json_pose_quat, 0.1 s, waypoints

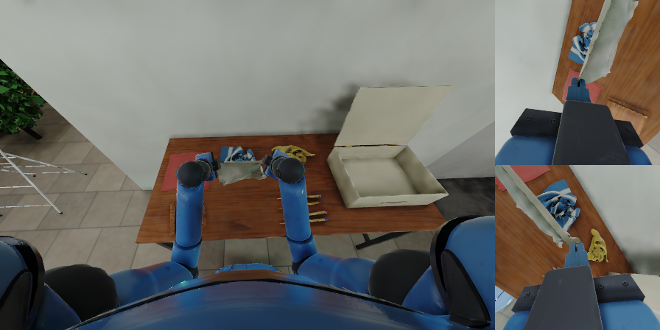R 527 -108 330, 70 13 -70, 67 -45 59, 2. L 527 114 330, 70 -13 -70, -71 -13 -69, 2. Base. Camera 113 -3 873, 59 -2 -81, -4 -100 0
{"right": {"position": [0.527, -0.108, 0.330], "rotation": [0.149, 0.774, 0.502, 0.356], "gripper": 0.002}, "left": {"position": [0.527, 0.114, 0.330], "rotation": [0.208, -0.676, 0.628, -0.326], "gripper": 0.002}, "base": [0.000, 0.000, 0.000]}

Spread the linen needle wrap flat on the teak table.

{"right": {"position": [0.521, -0.109, 0.333], "rotation": [0.150, 0.770, 0.505, 0.361], "gripper": 0.000}, "left": {"position": [0.520, 0.115, 0.333], "rotation": [0.207, -0.680, 0.622, -0.329], "gripper": 0.001}, "base": [-0.158, 0.007, 0.003]}
